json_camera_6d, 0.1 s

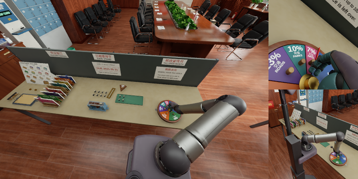R 392 213 986, 0 64 77, 18 -76 63, 38, tips 15 20 124, 24 73 125, 6 73 125, -10 40 66, -21 39 60. Base. Head 8 51. Camera 1757, 0 -63 -78
{"arm": {"position": [0.392, 0.213, 0.986], "rotation": [-0.984, -0.139, 0.109, 0.177, -0.760, 0.626], "gripper": 0.038, "thumb": [0.015, 0.020, 0.124], "index": [0.024, 0.073, 0.125], "middle": [0.006, 0.073, 0.125], "ring": [-0.010, 0.040, 0.066], "little": [-0.021, 0.039, 0.060]}, "base": [0.000, 0.000, 0.000], "head": [0.139, 0.890]}

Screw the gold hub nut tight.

{"arm": {"position": [0.397, 0.214, 0.985], "rotation": [-0.902, 0.337, -0.270, -0.431, -0.700, 0.569], "gripper": 0.037, "thumb": [0.015, 0.021, 0.124], "index": [0.024, 0.074, 0.125], "middle": [0.006, 0.073, 0.125], "ring": [-0.010, 0.040, 0.065], "little": [-0.021, 0.039, 0.060]}, "base": [0.000, 0.000, 0.000], "head": [0.137, 0.890]}
